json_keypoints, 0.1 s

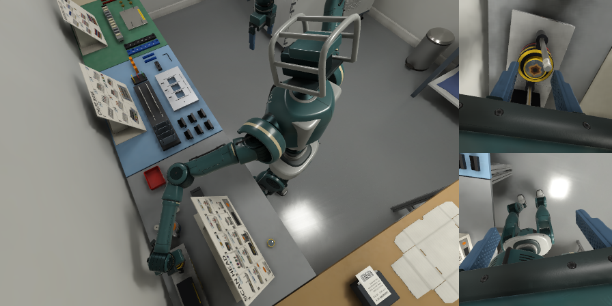R 324 -139 1352, 0 0 -100, 0 -100 0, 110. L 60 748 951, 0 0 -100, -37 -93 0, 48. Base. Camera -155 575 2004, 32 -31 -90, -76 -65 -5
{"right": {"points": [323.8, -139.0, 1471.7, 323.9, -73.8, 1351.9, 323.8, -203.8, 1351.6]}, "left": {"points": [59.8, 747.9, 1070.9, 47.5, 716.7, 950.8, 72.2, 779.8, 951.0]}, "base": [0.0, 0.0, 0.000]}

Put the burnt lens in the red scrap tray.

{"right": {"points": [323.6, -138.7, 1471.7, 323.7, -73.6, 1351.8, 323.6, -203.6, 1351.6]}, "left": {"points": [60.1, 748.3, 1062.2, 47.7, 717.1, 942.1, 72.5, 780.3, 942.3]}}
